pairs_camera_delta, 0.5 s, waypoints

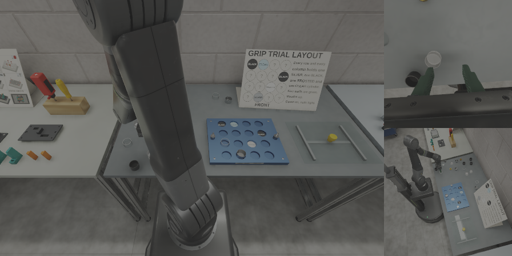R -139 64 712, 1 66 75, 100 -1 0, 52. Base. Head 0 49. Camera 670, 0 -66 -75

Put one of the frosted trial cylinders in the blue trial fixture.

position x=-36 y=+16 z=+21 rotation rx=-0.1 ry=-0.5 rz=+0.4 | base forward=+0 left=+0 turn_left=+0.0 | head pan=-0.1 tilt=+0.0
